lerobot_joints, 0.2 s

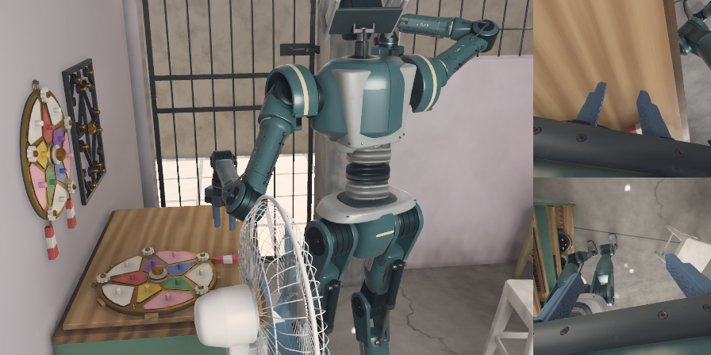R joints -2 113 32 128 -54 97 -132, 284 -304 455, 0 0 -100, 0 -100 0, 110. L joints -37 34 15 132 -144 96 -40, 208 354 79, 0 1 -100, -80 -59 0, 42. Torso joints 491. Base. Camera -1118 867 753, 84 -42 -34, -45 -89 -1
{"right_j1.pos": -2.5, "right_j2.pos": 112.5, "right_j3.pos": 32.4, "right_j4.pos": 128.1, "right_j5.pos": -53.9, "right_j6.pos": 97.1, "right_j7.pos": -132.5, "right_grip.pos": 100, "left_j1.pos": -36.7, "left_j2.pos": 34.4, "left_j3.pos": 14.8, "left_j4.pos": 132.4, "left_j5.pos": -144.0, "left_j6.pos": 96.4, "left_j7.pos": -40.5, "left_grip.pos": 38, "t1.pos": 491.1, "forward.pos": 0.0, "left.pos": 0.0, "turn_left.pos": 0.0}

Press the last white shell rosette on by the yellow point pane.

{"right_j1.pos": -2.4, "right_j2.pos": 112.5, "right_j3.pos": 32.4, "right_j4.pos": 128.0, "right_j5.pos": -53.9, "right_j6.pos": 97.2, "right_j7.pos": -132.5, "right_grip.pos": 100, "left_j1.pos": -22.0, "left_j2.pos": 42.9, "left_j3.pos": -1.9, "left_j4.pos": 128.9, "left_j5.pos": -141.5, "left_j6.pos": 96.8, "left_j7.pos": -38.3, "left_grip.pos": 38, "t1.pos": 490.6, "forward.pos": 0.1, "left.pos": -0.1, "turn_left.pos": 0.0}
